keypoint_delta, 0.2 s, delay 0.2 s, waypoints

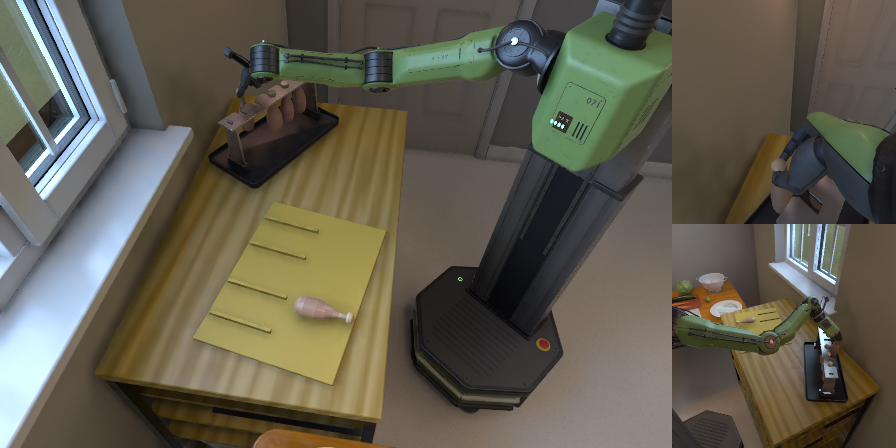R -249 727 1111, -51 85 11, 21 -1 98, 8, tips 16 30 124, 15 62 126, 7 45 63, -10 43 56. Base. Camera 913, 1 76 65, 100 -1 0

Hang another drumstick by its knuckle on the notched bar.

R509501493495496513493496496t502520493i503481493m500499501r500500500 B500500500
